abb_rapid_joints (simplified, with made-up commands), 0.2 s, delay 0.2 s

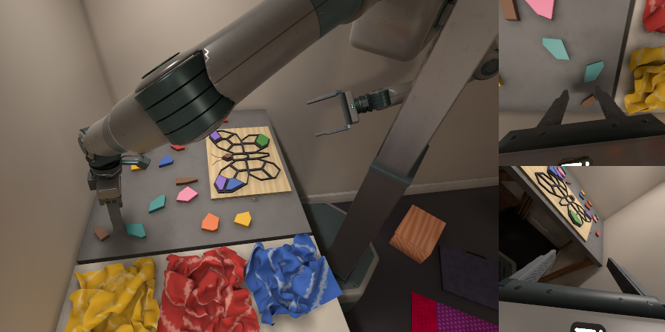R joints -46 23 -25 116 118 -1 12, 233 -85 57, 74 54 -41, 65 -39 66, 128. L joints 18 74 -52 78 71 -51 64, 424 702 43, 7 11 -99, -85 53 0, 66. Torso joints 927. Base. Camera -126 853 691, 42 -59 -69, -78 -62 5
T_ROB_R: MoveAbsJ [-46.0,23.2,-25.1,115.6,117.6,-1.4,12.5], v10, fine, tool0;
T_ROB_R: g_MoveTo 128.0;
T_ROB_L: MoveAbsJ [17.9,73.9,-52.2,77.9,71.3,-51.2,64.0], v10, fine, tool0;
T_ROB_L: g_MoveTo 66.1;
Set_torso [927.0];
Set_base [0.0,0.0,0.0];

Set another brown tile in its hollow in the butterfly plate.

T_ROB_R: MoveAbsJ [-46.0,23.1,-24.9,115.5,117.6,-1.6,12.5], v10, fine, tool0;
T_ROB_L: MoveAbsJ [22.9,67.8,-51.5,60.4,75.5,-51.6,51.9], v400, fine, tool0;
T_ROB_L: g_MoveTo 65.6;
Set_base [-0.1,-0.1,0.0];
